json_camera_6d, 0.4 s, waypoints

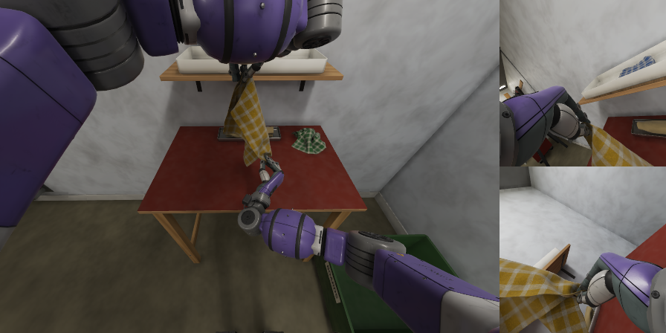R 56 -27 593, -25 -80 55, 96 -25 7, 0, tips 12 39 125, 17 51 125, 3 49 126, -13 47 122. L -17 -236 431, -31 38 87, 61 78 -12, 0, tips 15 -40 125, 22 -52 126, 3 -49 126, -12 -47 122. Base. Head 0 46. Camera 582, 0 -70 -72
{"right": {"position": [0.056, -0.027, 0.593], "rotation": [-0.079, -0.548, -0.833, 0.964, -0.254, 0.075], "gripper": 0.000, "thumb": [0.012, 0.039, 0.125], "index": [0.017, 0.051, 0.125], "middle": [0.003, 0.049, 0.126], "ring": [-0.013, 0.047, 0.122]}, "left": {"position": [-0.017, -0.236, 0.431], "rotation": [0.726, -0.492, 0.479, 0.611, 0.782, -0.122], "gripper": 0.000, "thumb": [0.015, -0.040, 0.125], "index": [0.022, -0.052, 0.126], "middle": [0.003, -0.049, 0.126], "ring": [-0.012, -0.047, 0.122]}, "base": [0.000, 0.000, 0.000], "head": [-0.001, 0.799]}

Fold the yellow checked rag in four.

{"right": {"position": [0.079, -0.028, 0.585], "rotation": [-0.050, -0.511, -0.858, 0.877, -0.433, 0.206], "gripper": 0.000, "thumb": [0.017, 0.064, 0.115], "index": [0.020, 0.034, 0.119], "middle": [0.004, 0.043, 0.123], "ring": [-0.013, 0.047, 0.122]}, "left": {"position": [-0.016, -0.233, 0.429], "rotation": [0.803, -0.430, 0.412, 0.535, 0.825, -0.183], "gripper": 0.000, "thumb": [0.018, -0.064, 0.115], "index": [0.020, -0.037, 0.119], "middle": [0.004, -0.041, 0.122], "ring": [-0.012, -0.047, 0.122]}, "base": [0.000, 0.000, 0.000], "head": [-0.001, 0.798]}
